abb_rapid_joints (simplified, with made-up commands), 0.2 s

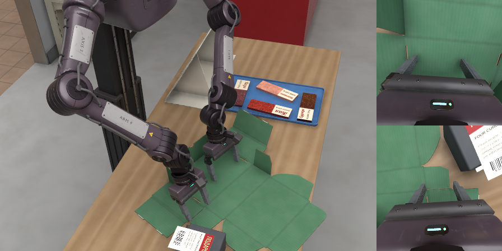R joints 35 57 -84 86 -25 -28 113, 430 -316 53, 31 -1 -95, -24 -97 -7, 70. L joints 38 -3 -90 51 -33 -45 104, 408 -92 17, 25 -6 -97, -22 -97 0, 110. Torso joints 937. Base. Camera 908 -1051 1168, -42 62 -66, 85 52 -5
T_ROB_R: MoveAbsJ [35.3,57.0,-84.4,85.8,-24.8,-28.0,113.0], v10, fine, tool0;
T_ROB_R: g_MoveTo 70.0;
T_ROB_L: MoveAbsJ [37.5,-3.0,-90.3,50.7,-33.0,-44.9,103.8], v10, fine, tool0;
T_ROB_L: g_MoveTo 109.8;
Set_torso [937.5];
Set_base [0.0,0.0,0.0];

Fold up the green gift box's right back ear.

T_ROB_R: MoveAbsJ [34.9,54.8,-84.7,81.8,-23.6,-26.4,111.4], v80, fine, tool0;
T_ROB_L: MoveAbsJ [37.4,-3.6,-90.5,49.0,-32.5,-44.0,103.3], v40, fine, tool0;
T_ROB_L: g_MoveTo 110.0;
Set_torso [936.6];
